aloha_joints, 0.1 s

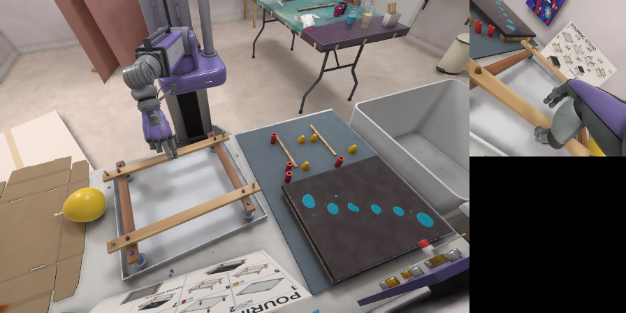R joints 19 102 14 16 -66 -26, 626 -132 118, 4 -2 -100, 99 10 4, 48, tips 15 16 122, 23 79 123, 7 79 123, -9 32 78, -18 32 70. Torso joints 513. Base. Camera 1147 -75 639, -62 19 -76, 32 95 -3
[0.326, 1.777, 0.014, 0.273, -1.145, -0.460, 0.51, 0.015, 0.016, 0.122, 0.023, 0.079, 0.123, 0.007, 0.079, 0.123, -0.009, 0.032, 0.078, -0.018, 0.032, 0.070, 0.513, 0.000, 0.000, 0.000]

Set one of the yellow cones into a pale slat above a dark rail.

[0.260, 1.829, 0.016, 0.232, -1.192, -0.395, 0.51, 0.015, 0.016, 0.122, 0.023, 0.079, 0.123, 0.007, 0.079, 0.123, -0.009, 0.031, 0.078, -0.018, 0.032, 0.071, 0.513, 0.000, 0.000, 0.000]
